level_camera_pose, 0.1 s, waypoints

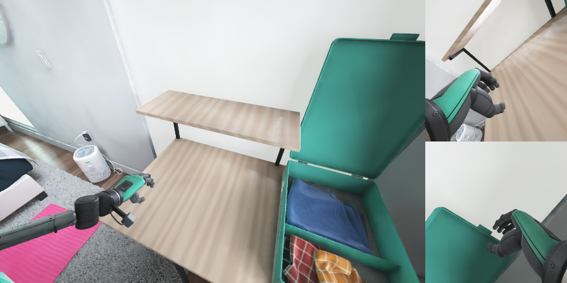R 526 19 471, 24 76 60, 30 -64 70, 36, tips 15 21 125, 21 72 125, 4 72 125, -13 73 122, -27 74 110. L -256 540 362, 6 93 36, -35 36 -86, 40, tips 15 -19 124, 21 -74 125, 4 -75 125, -13 -74 122, -28 -77 109. Base. Head 6 37. Camera 675, 0 63 78, 100 0 0
R631505368524576560530436570036t500500500i500500500m500500500r500500500l500500500 L436635341506593536465536414040t500500500i500500500m500500500r500500500l500500500 B500500500 E500500

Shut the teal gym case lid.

R632505369524577559530437571036r500501500l500501500 L436635340506593536465536414042t500501501m500501500 E500501
